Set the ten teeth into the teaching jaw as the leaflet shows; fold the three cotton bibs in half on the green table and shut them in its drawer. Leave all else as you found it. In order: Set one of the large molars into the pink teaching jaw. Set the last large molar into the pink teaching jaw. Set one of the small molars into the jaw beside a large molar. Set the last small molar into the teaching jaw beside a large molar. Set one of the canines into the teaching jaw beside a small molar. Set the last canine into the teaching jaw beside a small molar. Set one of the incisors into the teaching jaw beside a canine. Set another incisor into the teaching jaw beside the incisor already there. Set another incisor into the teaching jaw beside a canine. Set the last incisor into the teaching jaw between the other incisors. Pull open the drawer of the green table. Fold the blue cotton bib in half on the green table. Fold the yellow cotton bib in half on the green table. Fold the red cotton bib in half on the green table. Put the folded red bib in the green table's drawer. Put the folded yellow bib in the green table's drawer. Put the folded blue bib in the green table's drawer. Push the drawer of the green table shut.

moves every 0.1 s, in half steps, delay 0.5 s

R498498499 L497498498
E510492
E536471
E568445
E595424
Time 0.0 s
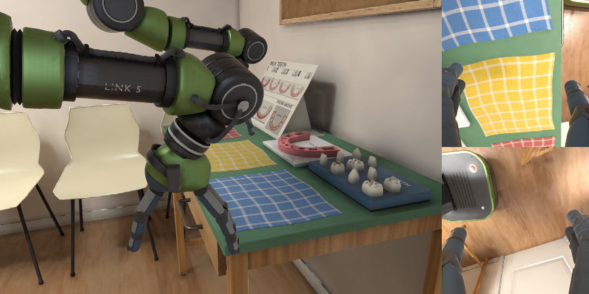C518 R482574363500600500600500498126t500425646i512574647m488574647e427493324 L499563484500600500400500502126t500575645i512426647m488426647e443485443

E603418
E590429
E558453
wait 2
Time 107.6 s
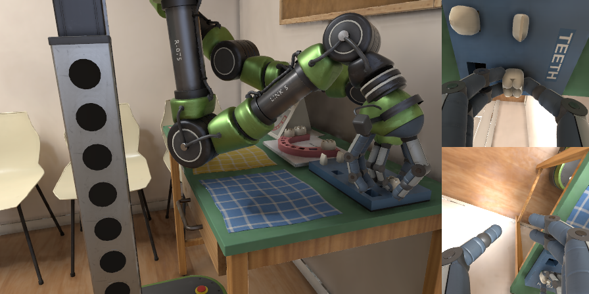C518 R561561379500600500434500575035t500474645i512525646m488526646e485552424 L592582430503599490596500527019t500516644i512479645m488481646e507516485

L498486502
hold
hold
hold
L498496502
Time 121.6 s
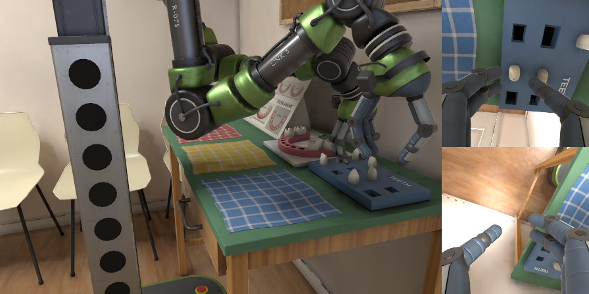C518 R561546378500600500434500575035t500474645i512525646m488526646e485537424 L575571444500600500596500528033t500526646i512475647m488476647e493518495

L500512502
L498516502
L498522502
L498526502500500498500
L498528502
L498528502
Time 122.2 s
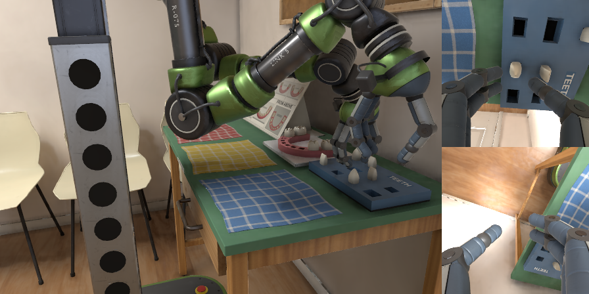C518 R561546378500600500434500575035t500474645i512525646m488526646e485537424 L575572442500600500596500527033t500526646i512475647m488476647e493518494

L498526502
L500522502
L500516502
L498510502
L498506502
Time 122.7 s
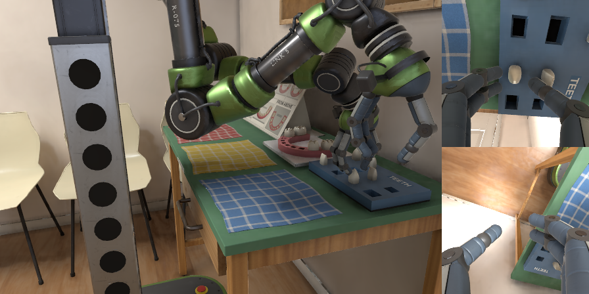C518 R561546378500600500434500575035t500474645i512525646m488526646e485537424 L575577442500600500596500527033t500526646i512475647m488476647e493518494

hold
hold
hold
Lt500498499i500502499m500503499
L498500500t500494499i500505499m500505499
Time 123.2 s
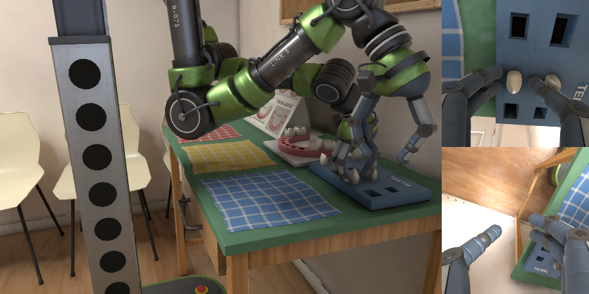C518 R561546378500600500434500575035t500474645i512525646m488526646e485537424 L576582442500600500596500527033t500526646i512475647m488476647e493517494

Lt500498499i500502499m500502499
Lt500495499i500504499m500504499
Lt500501501i500499501m500499501
Li500499501m500499501
hold
Lt500497500i500504500m500504500
Lt500495500i500505500m500506500
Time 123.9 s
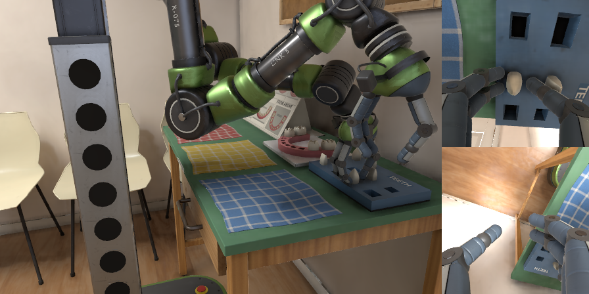C518 R561546378500600500434500575035t500474645i512525646m488526646e485537424 L576583442500600500596500527026t500522645i512478646m488479646e493517494

Lt500495500i500505500
Lt500495500i500505500m500506500
Lt500495500i500505500m500506500
Lt500495500i500505500m500506500
Lt500499500i500501500m500502500
Lt500493497i500505498m500506497
Lt500487494i500509496m500510495
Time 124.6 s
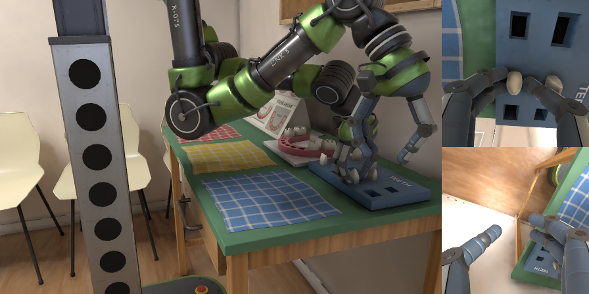C518 R561546378500600500434500575035t500474645i512525646m488526646e485537424 L576583442500600500596500527018t500518646i512482647m488484647e493517494

Lt500483492i500513495m500514494
Li500512495
Li500513495
hold
hold
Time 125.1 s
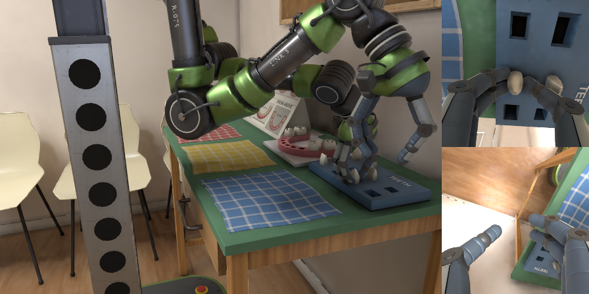C518 R561546378500600500434500575035t500474645i512525646m488526646e485537424 L576583442500600500596500527013t500516646i512485647m488486647e493517494

L498494502
L498490502
L498484502
L498480502
L498474502
L498470502
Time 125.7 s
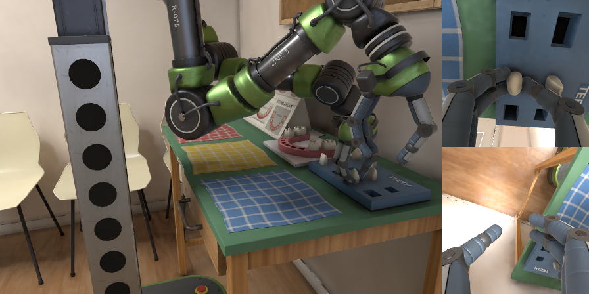C518 R561546378500600500434500575035t500474645i512525646m488526646e485537424 L576583442500600500596500527011t500514645i512486647m488486647e493517494

L498470500
L498474502
L498480500
L498484502
hold
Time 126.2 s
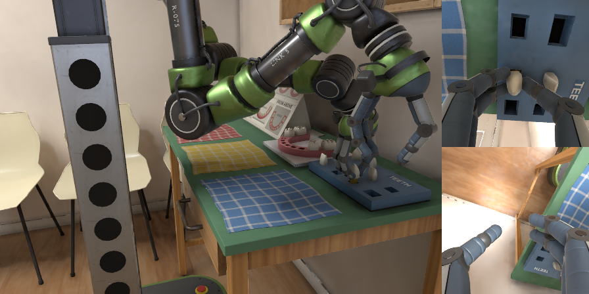C518 R561546378500600500434500575035t500474645i512525646m488526646e485537424 L576580442500600500596500527011t500514645i512486647m488486647e493518494

hold
hold
L497488504500498500500
L495476507500496500500
L494460515500492500500
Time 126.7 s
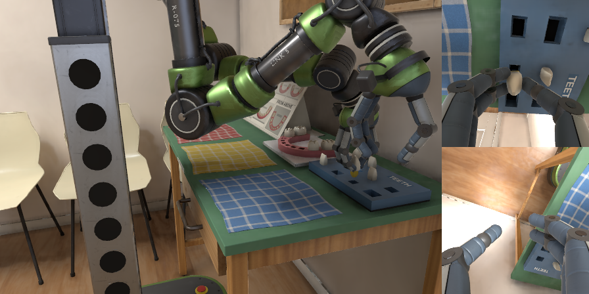C518 R561546378500600500434500575035t500474645i512525646m488526646e485537424 L576575442500600500596500527011t500514645i512485647m488486647e493518494

L490454527500488500500
L484462550500480500500
L477476571500472500500
L472488589500468500500
L470494593502468500500
L469498594502468500500
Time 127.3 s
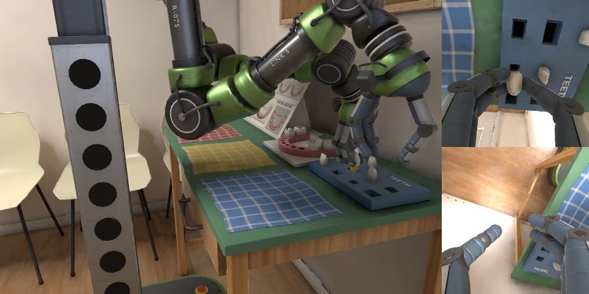C518 R561546378500600500434500575035t500474645i512525646m488526646e485537424 L575571443500600500596500529011t500514645i512485647m488486647e492518495

L470498593502468500500t500486494
L472498593500468500500
L472498593500468500500
L472498593500468500500
L471498595502468500500
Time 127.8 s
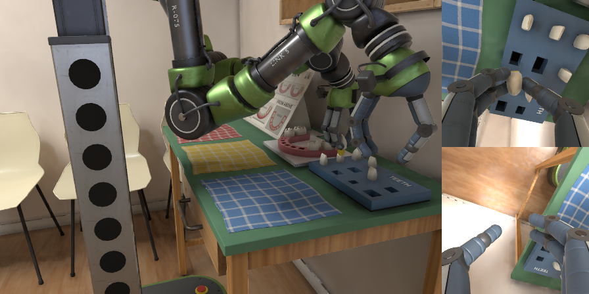C518 R561546379500600500434500575035t500474645i512525646m488526646e485537424 L571566458501600500588499547011t500514645i512485647m488486647e487524503

L472498593502468502500
L470500591502468502500
L474504581500472500500
L477508569500474500500
L482510554500480500500
